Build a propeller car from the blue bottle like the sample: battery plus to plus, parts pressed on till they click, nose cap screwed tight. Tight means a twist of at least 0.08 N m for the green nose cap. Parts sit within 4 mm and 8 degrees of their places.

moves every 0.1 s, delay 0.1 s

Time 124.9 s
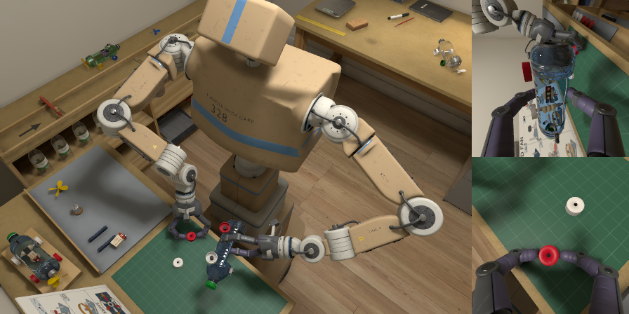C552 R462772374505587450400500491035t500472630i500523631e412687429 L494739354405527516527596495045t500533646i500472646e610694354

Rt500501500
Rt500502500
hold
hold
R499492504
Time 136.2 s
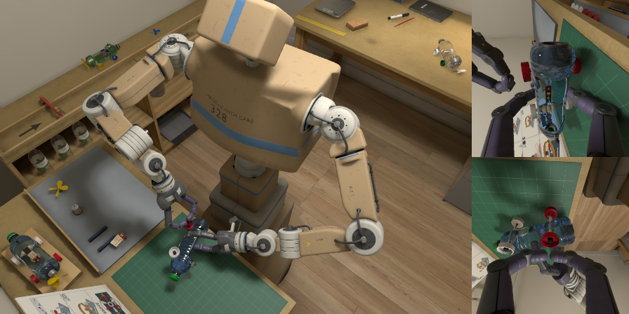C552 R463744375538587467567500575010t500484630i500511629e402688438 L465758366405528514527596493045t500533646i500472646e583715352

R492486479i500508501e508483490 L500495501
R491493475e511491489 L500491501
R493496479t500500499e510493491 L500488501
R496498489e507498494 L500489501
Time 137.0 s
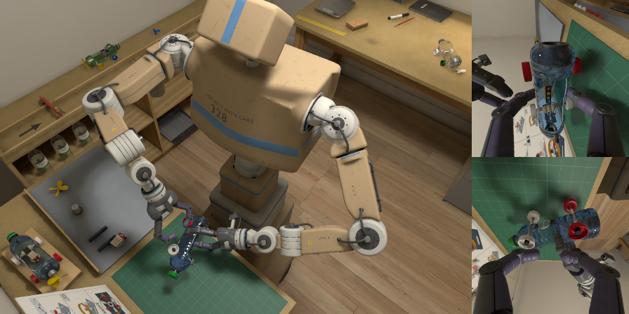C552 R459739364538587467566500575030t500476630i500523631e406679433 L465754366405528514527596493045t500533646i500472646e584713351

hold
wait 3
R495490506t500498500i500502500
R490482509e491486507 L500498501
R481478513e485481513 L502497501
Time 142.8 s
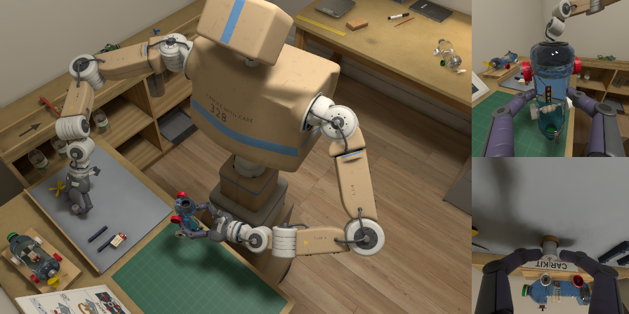C552 R364766398474587457585500447024t500480630i500520631e380687480 L463741378411521540540496592045t500533646i500472646e581712350

Rt500497500i500495500
Rt500498500i500499500
Rt500502499i500496498
Rt500507497i500492495
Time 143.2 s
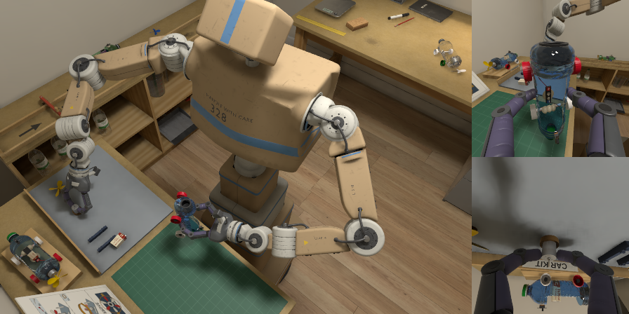C552 R364766398474587457585500447021t500478630i500516631e380687480 L463741378411521540540496592045t500533646i500472646e581712350

Rt500509496i500488493
Ri500489494
Ri500489495
Rt500507497
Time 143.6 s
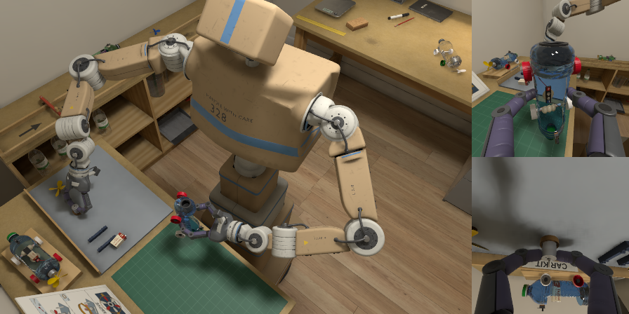C552 R364766398474587457585500447017t500481629i500515629e380687480 L463741378411521540540496592045t500533646i500472646e581712350

hold
hold
R501494500
R501489500
R501480501
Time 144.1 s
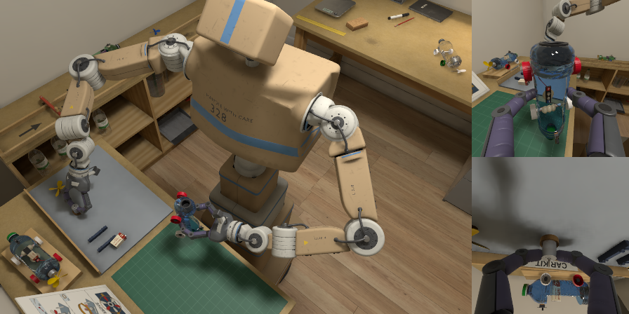C552 R364765398474587457585500447017t500481629i500515630e380687480 L463741378411521540540496592045t500533646i500472646e581712350

R503473501501499500500
R510465499501497500500
R520460497501495500500
R533460495502491500500
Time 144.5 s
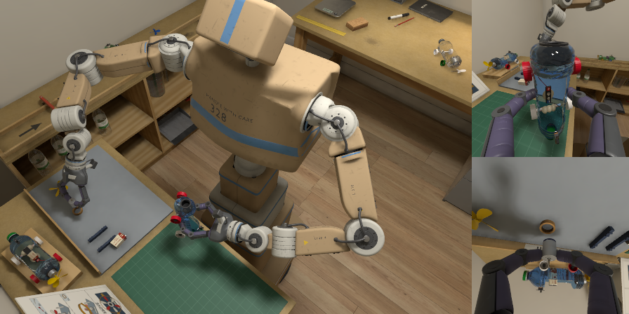C552 R366754397475587457586500449017t500481629i500515630e380683480 L463741378411521540540496592045t500533646i500472646e581712350

R544461492503487499500
R550463491503486499500e503476480
R551464491502486499500e506466479
R551464491502485499500e508463478
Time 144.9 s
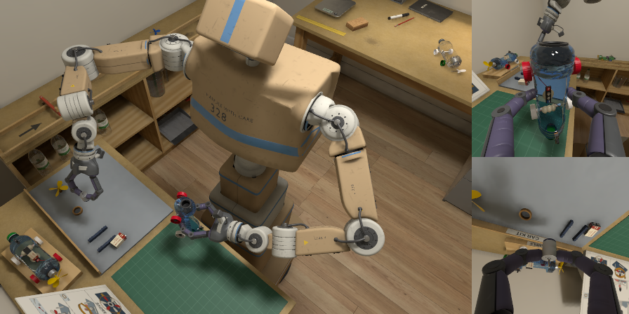C552 R381741394481588456593501462017t500481629i500515630e380675476 L463741378411521540540496592045t500533646i500472646e581712350

R550467493502485499500e510465480
R551464492501485499500e512464481
R552465492501485499500e515463481
R554467491501484499500
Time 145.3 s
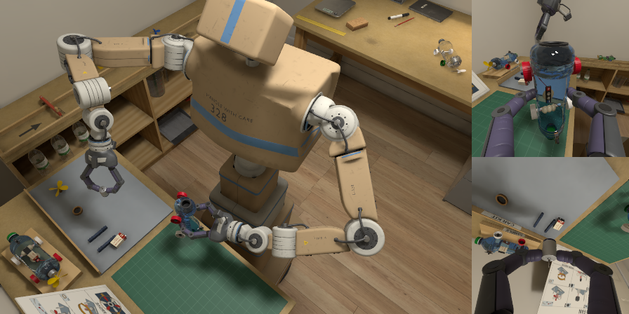C552 R401727390491589455598501482017t500481629i500515630e383660469 L463741378411521540540496592045t500533646i500472646e581712350

R556471491501484499500
R554478491500484499500
R554482491499484499500
R556483491498483499500
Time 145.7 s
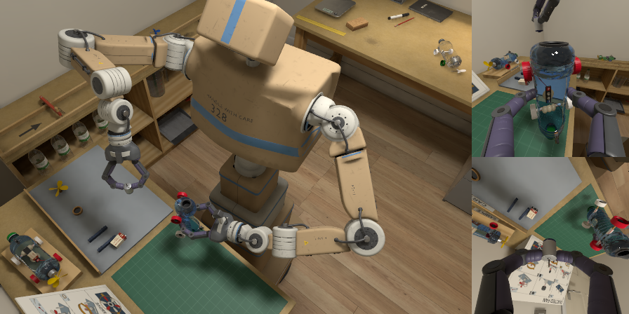C552 R425715385503589455600500506017t500481629i500515630e390650460 L463741378411521540540496592045t500533646i500472646e581712350

R557484491498483499500e521488476
R556486491498484499500e522490476
R553491492498485499500e522494477
R549496493498486499500e520499478
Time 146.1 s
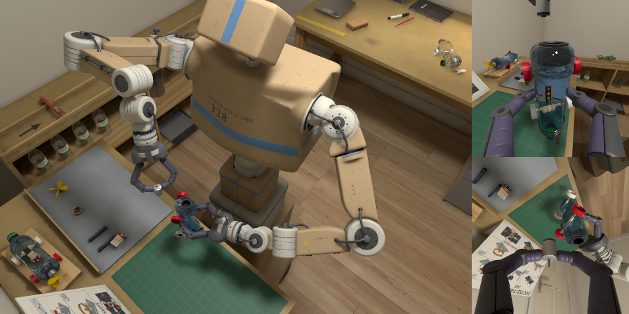C552 R449709381514588454596500529017t500481629i500515630e398645450 L463741378411521540540496592045t500533646i500472646e581712350

R542501494498487499500e517502480
R528507496498491499500
R515511499499495499500
R505512501
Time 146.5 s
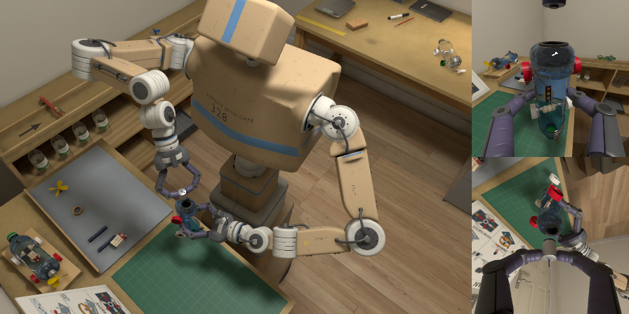C552 R464711378521587455590500543017t500481629i500515630e406645441 L463741377411521540540496592045t500533646i500472646e581712350

R501510502
R500506502
hold
hold
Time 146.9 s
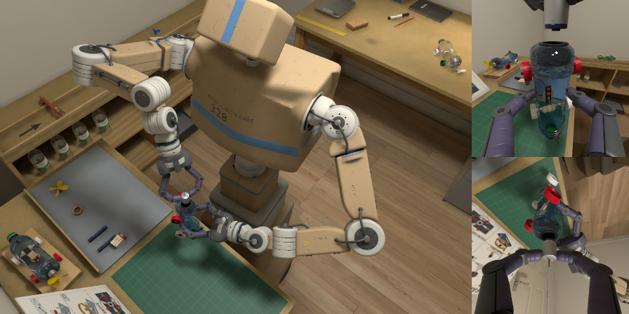C552 R465715378522587456590500544017t500481629i500515630e406648439 L463741377411521540540496592045t500533646i500472646e581712350

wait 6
R499499502
R498499502
hold
hold
hold
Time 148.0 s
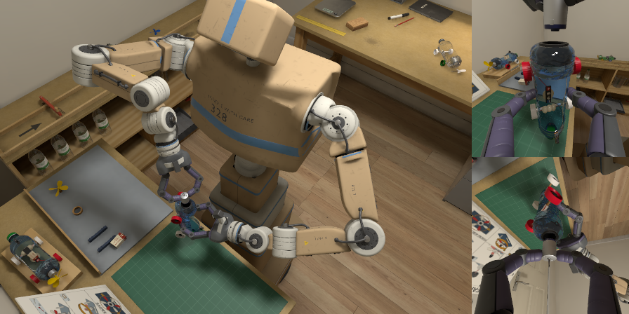C552 R464715378522587455590500544017t500481629i500515630e405648440 L463741377411521540540496592045t500533646i500472646e581712350

R500501501
R500503501499500499500
R500505501
R500505501
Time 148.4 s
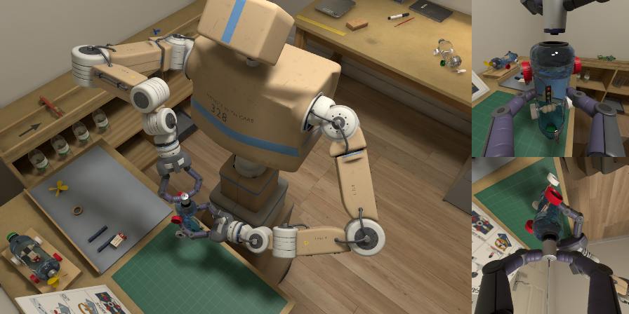C552 R464716378523586455590499544017t500481629i500515630e405649440 L463741377411521540540496592045t500533646i500472646e581712350

R500506501500500499500
R500506501
R499507501
R500508502
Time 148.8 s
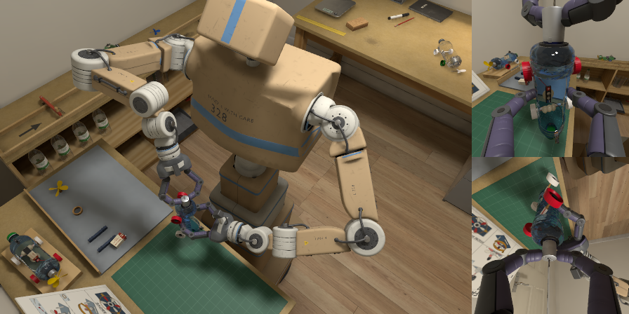C552 R464719378524586455590499544017t500481629i500515630e404651439 L463741377411521540540496592045t500533646i500472646e581712350

R500507502
R500504502
hold
R500500501
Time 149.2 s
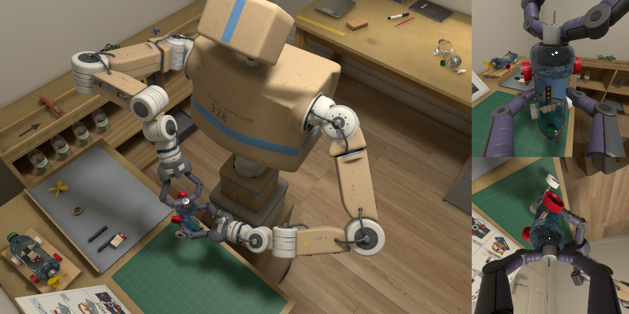C552 R464722378524586455590498544017t500481629i500515630e404653439 L463741378411521540540496592045t500533646i500472646e581712350

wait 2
Rt500506497i500492496
Rt500502499i500497499
Rt500499500i500501500
Rt500497500i500503500
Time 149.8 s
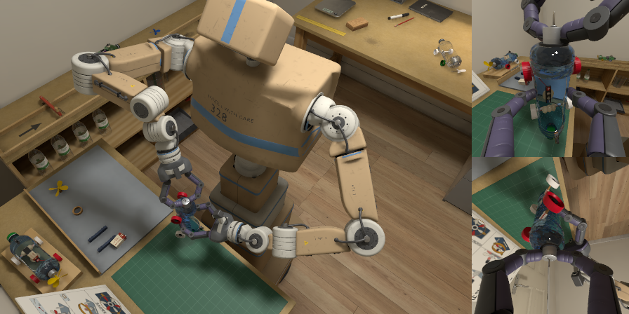C552 R464722377524586455590499544017t500481629i500515630e404654438 L463741377411521540540496592045t500533646i500472646e581712350

Rt500494500i500504499
Rt500493500i500508500
Rt500494501
R500499502t500499501i500504501
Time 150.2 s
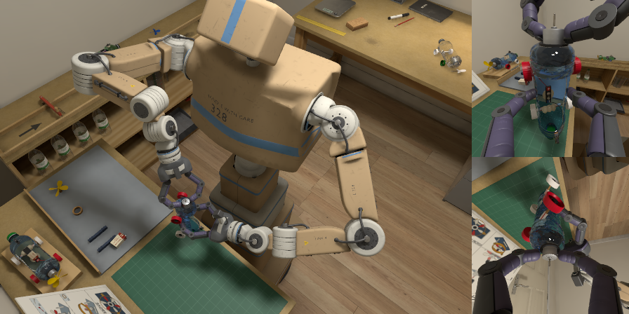C552 R464722377524586455590499544025t500477629i500519630e404653438 L463741377411521540540496592045t500533646i500472646e581712350

hold
Rt500502500
hold
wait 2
R498492505
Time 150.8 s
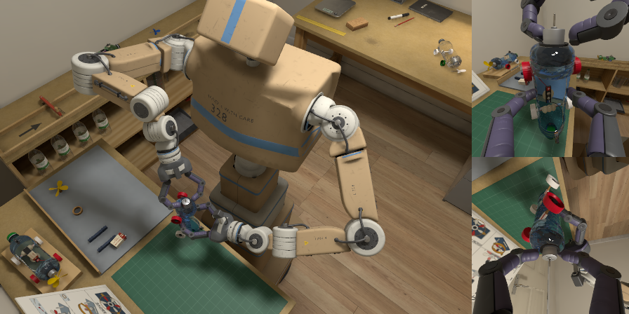C552 R464722378524586455590498544032t500475630i500524631e404654439 L463741377411521540540496592045t500533646i500472646e581712350

R495485509
R490478514
R483476517501502500500
R470485520502504500500
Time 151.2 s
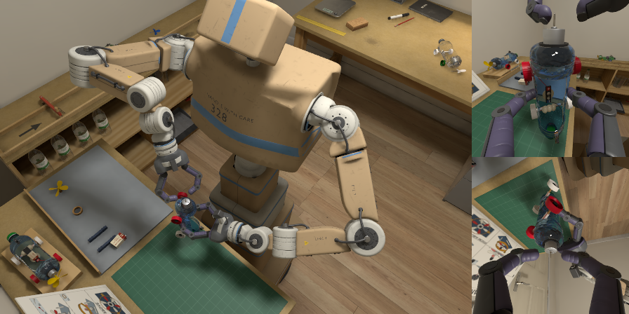C552 R461716381524586455590499544032t500475630i500524631e402651442 L463741377411521540540496592045t500533646i500472646e581712350

R457498520504507500500e476500531
R445509520505509500500e473507535
R440514519506510500500
R439516520506511500500
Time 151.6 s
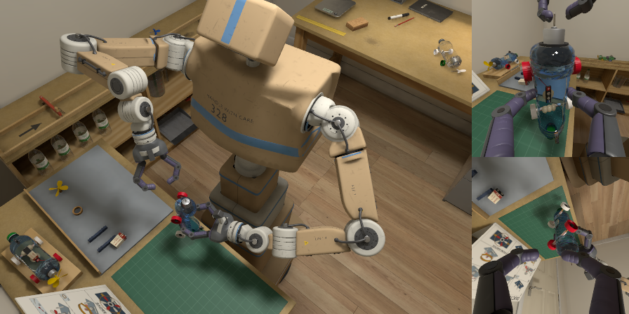C552 R443716389519588457594496534032t500475630i500524631e393650454 L463741377411521540540496592045t500533646i500472646e581712350

R442515519506510501500
R443515519505510501500
R445514518505510501500
R444515518505511501500
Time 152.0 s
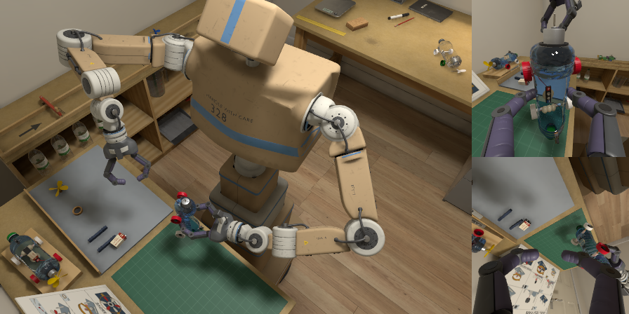C552 R419723397513591462598494520032t500475630i500524631e384656469 L463741378411521540540496592045t500533646i500472646e581712350

R447515517504510502500e493508522
R452516515503509502500e495507518
R456516514503509502500
R458517514503508501500
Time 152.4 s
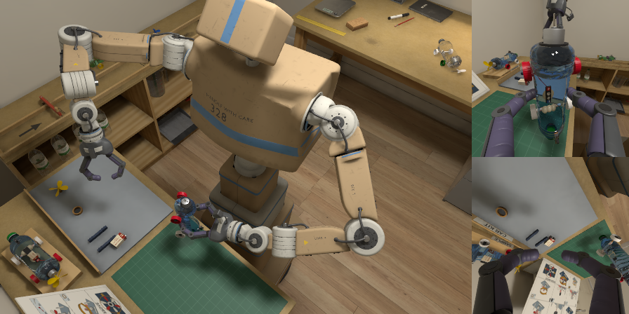C552 R397730404508594466600494506032t500475630i500524631e381660479 L463741378411521540540496592045t500533646i500472646e581712350

R459517513503508501500
R460517513503508502500
R460517513503508502500
R458518514503508502500
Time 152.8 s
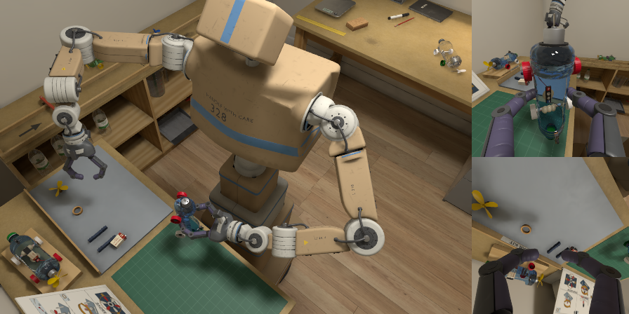C552 R380738410503595469600495495032t500475630i500524631e380664484 L463741378411521540540496592045t500533646i500472646e581712350

R456519514503509502500
R458518513502508502500
R459517513502508502500
R460517513502508502500e500504493
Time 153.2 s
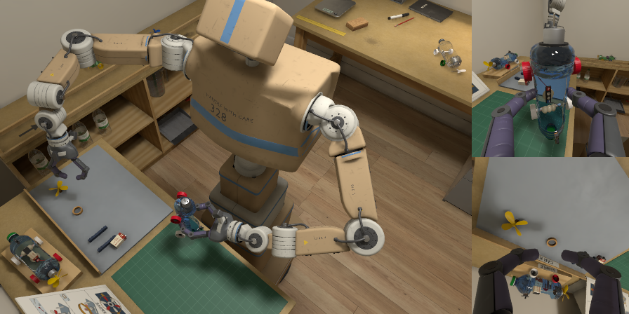C552 R362746416498596473599497483032t500475630i500524631e379668485 L463741378411521540540496592045t500533646i500472646e581712350

R462516512502508502500
R466513511502507502500
R474510509501505502500
R485505505500503502500
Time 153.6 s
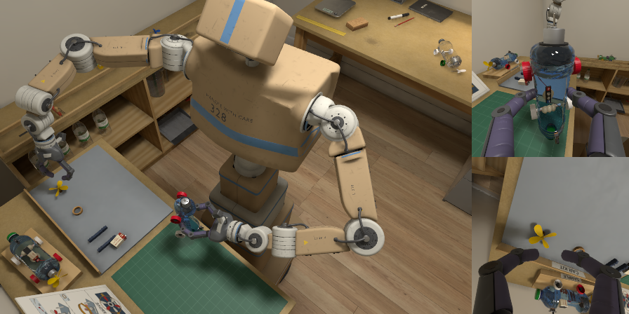C552 R346753421495597476596499473032t500475630i500524631e379670482 L463741378411521540540496592045t500533646i500472646e581712350

hold
hold
hold
hold
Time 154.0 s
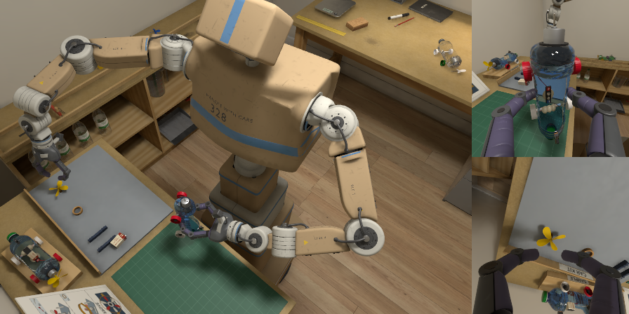C552 R344754421493597476596500472032t500475630i500524631e379671481 L463741378411521540540496592045t500533646i500472646e581712350

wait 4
R503498500
hold
R503498500
hold
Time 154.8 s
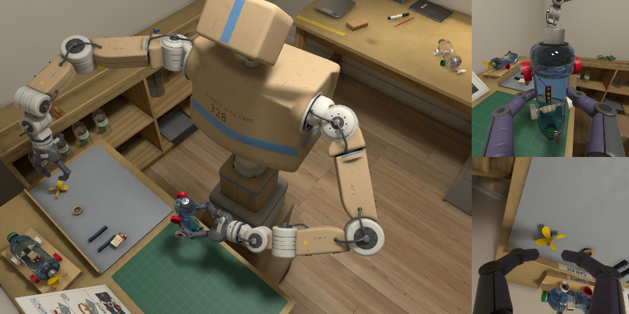C552 R344754421493597476596500472032t500475630i500524631e379671481 L463741378411521540540496592045t500533646i500472646e581712350

hold
R501504499t500503500i500496500
R500511498501500500500t500505500i500495500
R500516497i500495500
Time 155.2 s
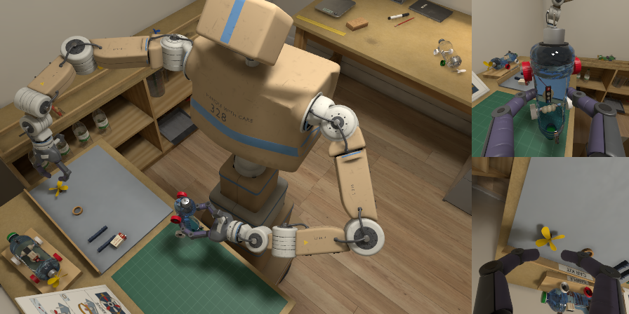C552 R344755421493597476596500472029t500477630i500522631e379671481 L463741378411521540540496592045t500533646i500472646e581712350

R500518496t500503500i500495500
R500517497500500500500t500502500
R500514498t500502500
R500510498t500499500
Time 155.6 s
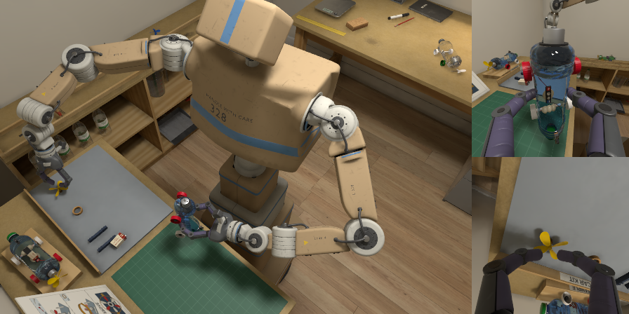C552 R343763419493597477596500472020t500481630i500517631e380675476 L463741378411521540540496592045t500533646i500472646e581712350

R501507498t500501499i500496498
R502503499t500502500i500499500
Rt500503499i500496498
Rt500500501i500501500
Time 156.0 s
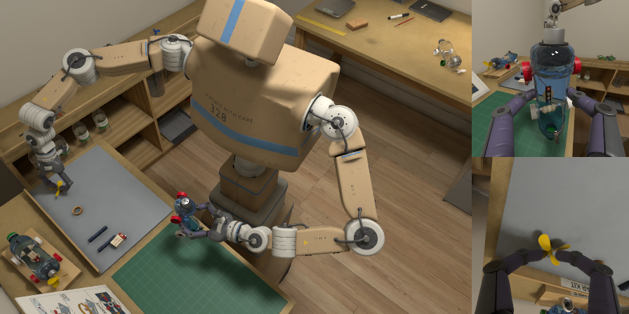C552 R343766418493597477596500472016t500482630i500515630e380677474 L463741378411521540540496592045t500533646i500472646e581712350

Rt500501501i500501501
hold
Rt500501500
Ri500501500
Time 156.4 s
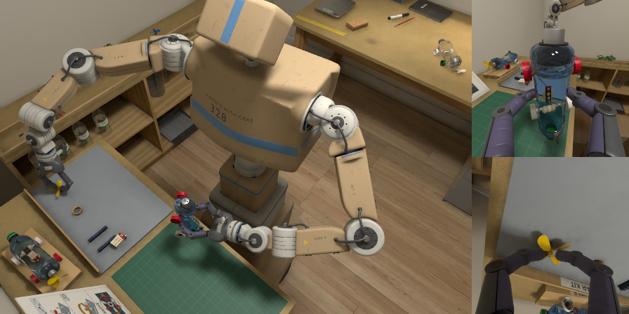C552 R343766418493597477596500472015t500483631i500515630e380677475 L463741378411521540540496592045t500533646i500472646e581712350

hold
hold
hold
Rt500505500i500495500
hold
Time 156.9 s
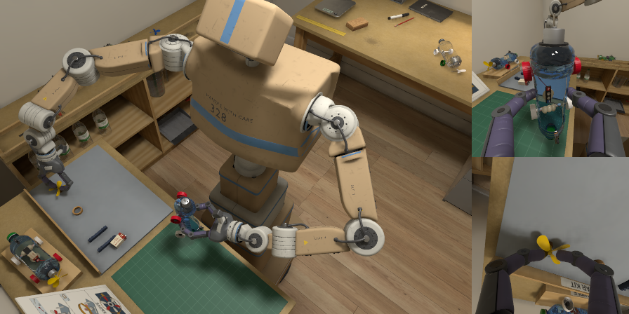C552 R343766418493597477596500472016t500484630i500516630e380677475 L463741378411521540540496592045t500533646i500472646e581712350

Rt500505500
Rt500504500i500495500
Ri500499500
Rt500503500
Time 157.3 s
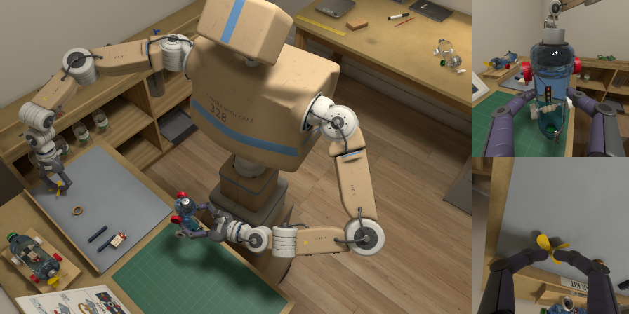C552 R343766418493597477596500472006t500489630i500512631e380677475 L463741378411521540540496592045t500533646i500472646e581712350

Rt500500499i500496498
Rt500501498i500492496
Rt500503497i500489494
hold
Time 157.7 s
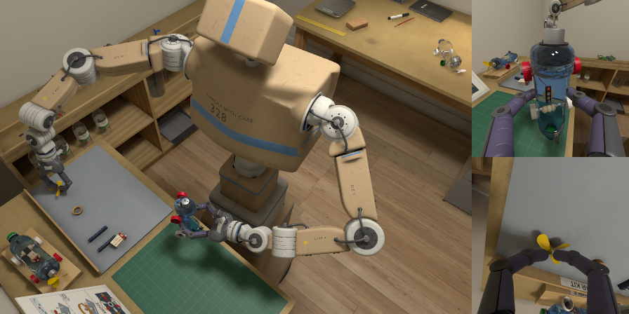C552 R343766418493597477596500472005t500489630i500511631e380677475 L463741378411521540540496592045t500533646i500472646e581712350

Rt500505497
hold
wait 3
R501498501
hold
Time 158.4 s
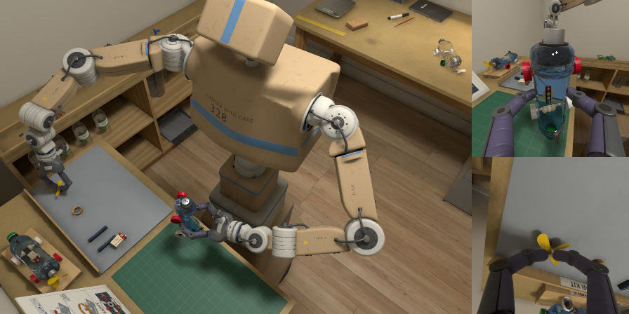C552 R343766418493597477596500472005t500489630i500511631e380677475 L463741378411521540540496592045t500533646i500472646e581712350

R501497501
Rt500504498i500492496
Ri500494497
Rt500502499i500497499
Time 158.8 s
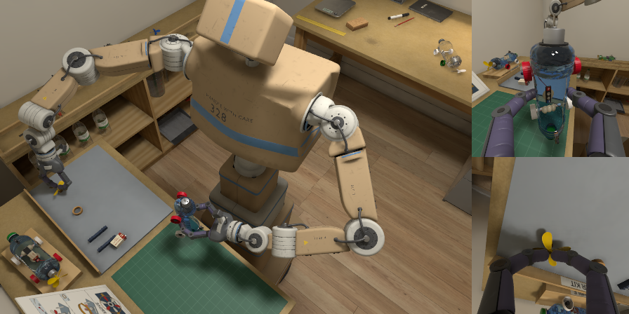C552 R343766419493597477596500472002t500490629i500508630e380677475 L463741378411521540540496592045t500533646i500472646e581712350

hold
hold
R502494501
R502489501
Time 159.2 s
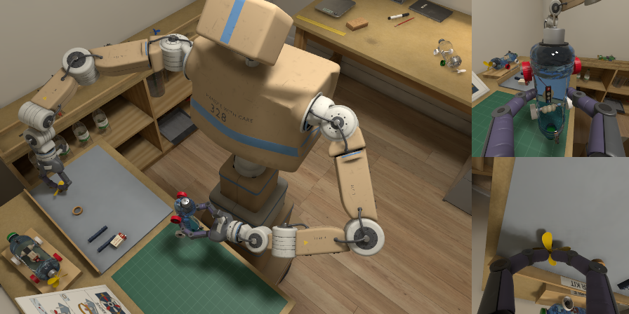C552 R343765419493597477596500472002t500490629i500509630e380677475 L463741378411521540540496592045t500533646i500472646e581712350

R502479500
R504471500
R510464497500498500500
R519462495500497500500
